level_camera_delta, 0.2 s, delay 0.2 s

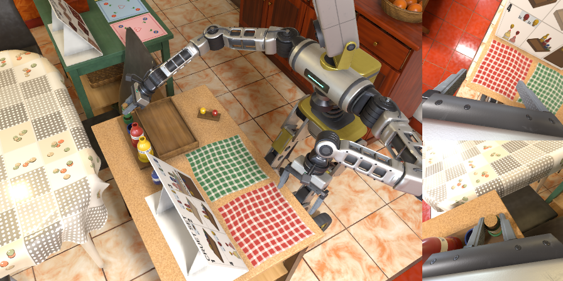R -359 1092 1050, -72 67 -18, -25 0 97, 31. L 262 948 543, -25 94 -24, -68 0 73, 110. Base. Camera 1181, 0 78 63, 100 0 0

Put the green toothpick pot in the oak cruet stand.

R501508498500500500490 L500500500 B500500500
